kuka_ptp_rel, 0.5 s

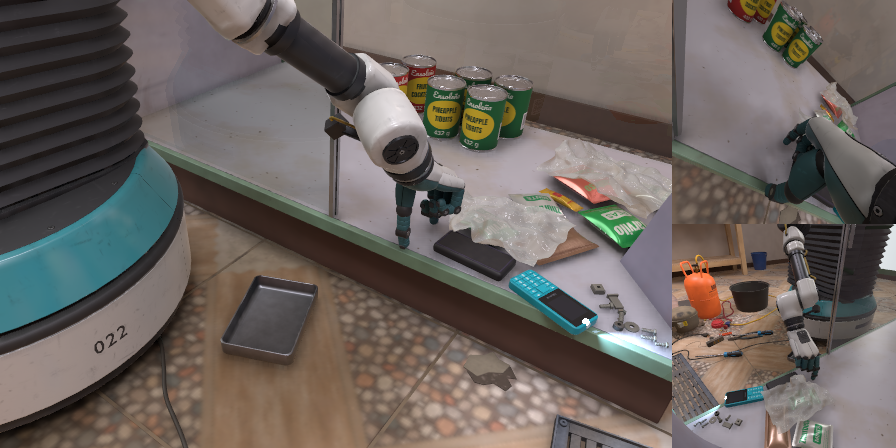R joints 19 31 57 63 -17 -37, 393 -502 154, 0 -6 -100, 100 -8 0, 44, tips 15 6 125, 15 87 126, 6 44 74, -10 40 66, -22 39 59. Torso joints 20. Camera -245 -794 630, 68 47 -57, 58 -81 2

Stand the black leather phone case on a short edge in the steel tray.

PTP_REL {A1 7.05, A2 2.11, A3 -11.12, A4 16.10, A5 -0.78, A6 -19.13}
GRIP(44.2)
